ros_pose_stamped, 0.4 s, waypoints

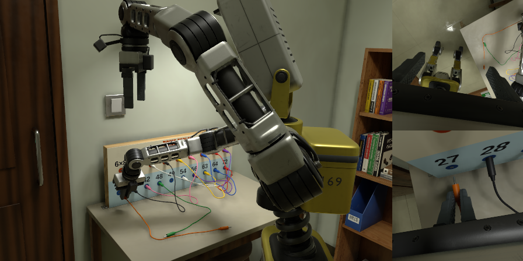R 550 -418 70, 31 -36 -88, -76 -65 0, 11. L 401 -43 523, 0 0 -100, 0 -100 0, 110. Base. Camera 176 805 668, 8 -97 -25, -100 -9 3
right_pose: {position: {x: 0.5502, y: -0.4183, z: 0.0695}, orientation: {x: 0.881, y: -0.407, z: 0.220, w: 0.101}}
right_gripper: {position: 0.0105}
left_pose: {position: {x: 0.4013, y: -0.0425, z: 0.5230}, orientation: {x: 1.000, y: 0.000, z: 0.000, w: 0.000}}
left_gripper: {position: 0.1100}
base: {forward: 0.0000, left: 0.0000, turn_left: 0.000}

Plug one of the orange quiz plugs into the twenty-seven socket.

right_pose: {position: {x: 0.5613, y: -0.4307, z: 0.0694}, orientation: {x: 0.880, y: -0.409, z: 0.220, w: 0.102}}
right_gripper: {position: 0.0005}
left_pose: {position: {x: 0.4012, y: -0.0422, z: 0.5227}, orientation: {x: 1.000, y: 0.000, z: 0.000, w: 0.000}}
base: {forward: 0.0000, left: 0.0001, turn_left: 0.000}
